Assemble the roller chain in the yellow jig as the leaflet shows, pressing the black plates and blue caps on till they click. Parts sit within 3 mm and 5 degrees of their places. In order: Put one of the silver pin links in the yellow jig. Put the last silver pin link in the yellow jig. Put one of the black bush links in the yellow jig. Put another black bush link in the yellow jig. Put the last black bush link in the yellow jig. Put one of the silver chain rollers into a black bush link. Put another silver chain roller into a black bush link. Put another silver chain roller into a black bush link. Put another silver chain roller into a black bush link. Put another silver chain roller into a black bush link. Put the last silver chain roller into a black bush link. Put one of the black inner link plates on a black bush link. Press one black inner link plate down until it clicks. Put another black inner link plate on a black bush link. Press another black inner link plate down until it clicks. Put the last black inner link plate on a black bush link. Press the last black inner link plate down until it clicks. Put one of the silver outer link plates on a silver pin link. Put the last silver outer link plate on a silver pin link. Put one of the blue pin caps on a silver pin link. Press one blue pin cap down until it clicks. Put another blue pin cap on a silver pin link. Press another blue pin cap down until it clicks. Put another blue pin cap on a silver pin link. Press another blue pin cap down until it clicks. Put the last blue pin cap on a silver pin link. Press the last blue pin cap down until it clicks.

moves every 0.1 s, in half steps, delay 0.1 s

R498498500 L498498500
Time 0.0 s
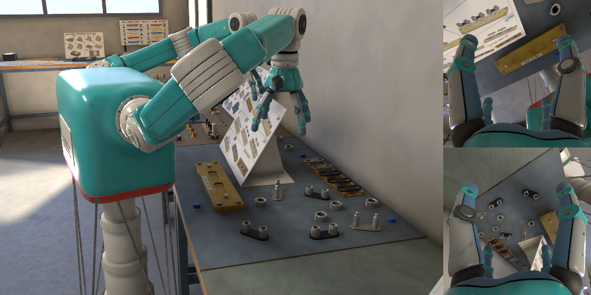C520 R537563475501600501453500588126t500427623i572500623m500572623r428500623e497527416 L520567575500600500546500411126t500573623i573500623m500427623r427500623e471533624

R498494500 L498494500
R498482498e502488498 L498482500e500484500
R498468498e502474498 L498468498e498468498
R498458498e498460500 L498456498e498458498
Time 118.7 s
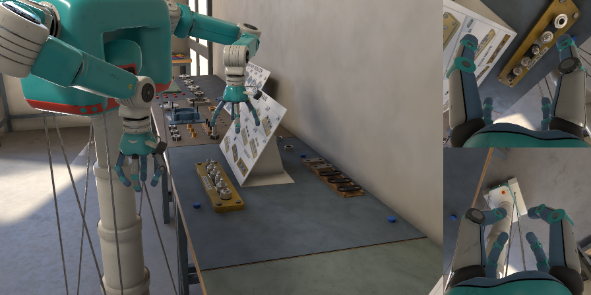C520 R453596469500600500400500504045t500471623i529500623m500529623r471500623e421512414 L514591568500600500504500400126t500573623i573500623m500427623r427500623e527531640

B486496441
R504498498 L502500500 B493495460
B498494472
B500494471
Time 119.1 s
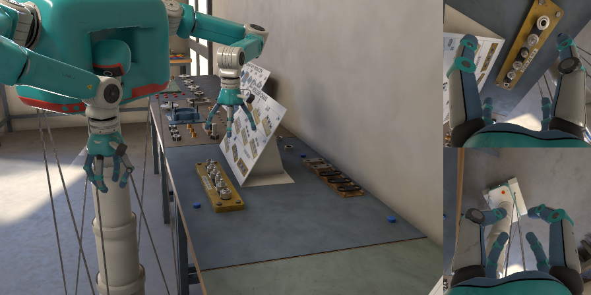C520 R438596467500600500401500517045t500471623i529500623m500529623r471500623e396512418 L511591558500600500491500400126t500573623i573500623m500427623r427500623e532531627

L500498502 B501493461
B501492451
B501490444
B502489438
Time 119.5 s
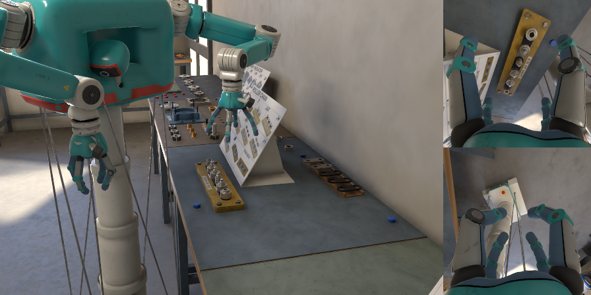C520 R428596465500600500404500530045t500471623i529500623m500529623r471500623e381512422 L511591546500600500478500402126t500573623i573500623m500427623r427500623e541531613

B502487438
B501485449
B501483461
B500481474
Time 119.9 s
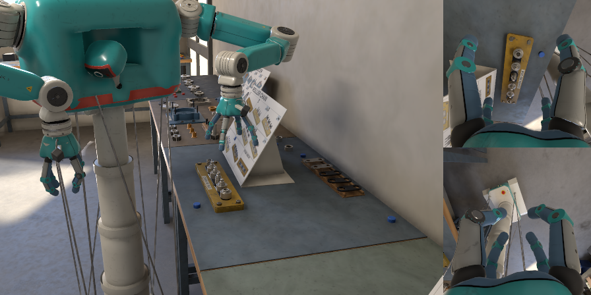C520 R413596464500600500412500547045t500471623i529500623m500529623r471500623e358512430 L510591528500600500461500408126t500573623i573500623m500427623r427500623e552531588

B499479491
hold
L498496505
hold
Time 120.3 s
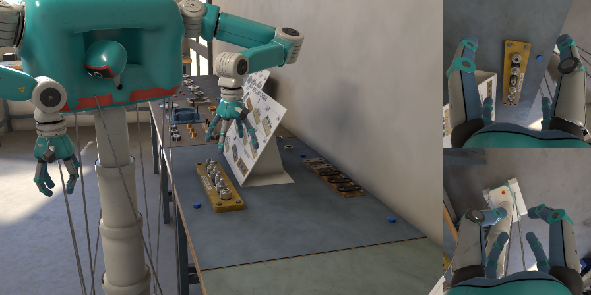C520 R411596463500600500413500549045t500471623i529500623m500529623r471500623e354512432 L510592524500600500458500409126t500573623i573500623m500427623r427500623e554531581

hold
R502498499
hold
hold
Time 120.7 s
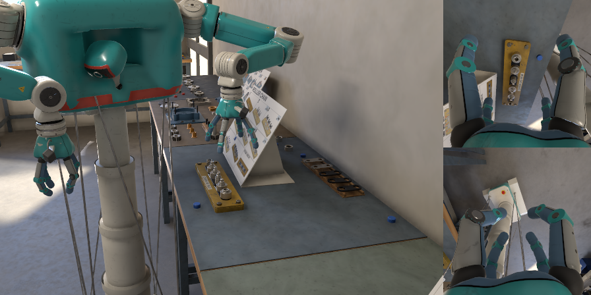C520 R411596463500600500413500549045t500471623i529500623m500529623r471500623e354512432 L510591524500600500458500409126t500573623i573500623m500427623r427500623e554531581

hold
B500500500 E504500
E519499
E543497
